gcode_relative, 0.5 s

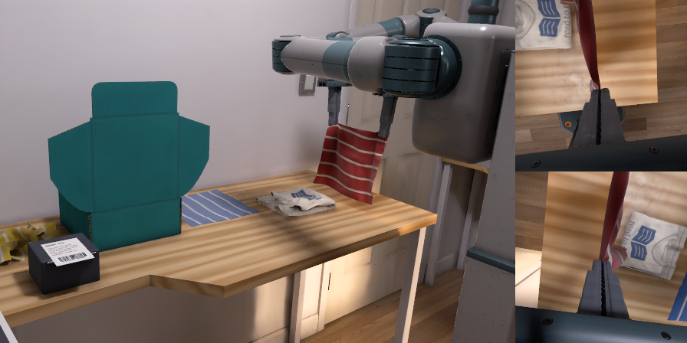R 575 -146 264, -7 0 -100, 0 100 0, 2. L 370 -144 263, 7 0 -100, 0 -100 0, 2. Base. Camera -497 1156 547, 71 -65 -27, -66 -75 6

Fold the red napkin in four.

T1 G91 G1 X-0.1 Y2.3 Z4.8 A0.0 B0.0 C0.0 S5.1
T2 G91 G1 X0.3 Y2.3 Z4.6 A0.0 B0.0 C0.0 S4.3
